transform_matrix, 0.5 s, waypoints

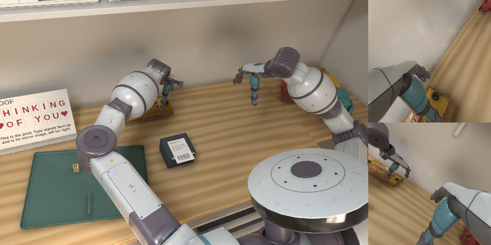R 720 -282 245, 0 0 -100, 100 0 0, 119, tips 21 -14 152, 30 130 154, 6 130 155. L 957 -24 75, 0 0 -100, -83 56 0, 112, tips 22 9 153, 33 -123 155, 9 -123 155. Base. Camera -13 418 1018, 60 -35 -72, -39 -91 12
right matrix: 0.000 1.000 0.000 0.720 1.000 0.000 0.000 -0.282 0.000 0.000 -1.000 0.245; gripper: 0.119; thumb: 0.021 -0.014 0.152; index: 0.030 0.130 0.154; middle: 0.006 0.130 0.155
left matrix: -0.559 -0.829 -0.004 0.957 -0.829 0.559 0.000 -0.024 0.003 0.004 -1.000 0.075; gripper: 0.112; thumb: 0.022 0.009 0.153; index: 0.033 -0.123 0.155; middle: 0.009 -0.123 0.155
base: 0.000 0.000 0.000

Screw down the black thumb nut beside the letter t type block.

right matrix: 0.000 1.000 -0.001 0.720 1.000 0.000 0.000 -0.282 0.000 -0.001 -1.000 0.245
left matrix: 0.022 -1.000 -0.003 0.955 -1.000 -0.022 0.003 -0.026 -0.003 0.003 -1.000 0.074; gripper: 0.073; thumb: 0.021 -0.012 0.154; index: 0.033 -0.103 0.155; middle: 0.009 -0.102 0.155
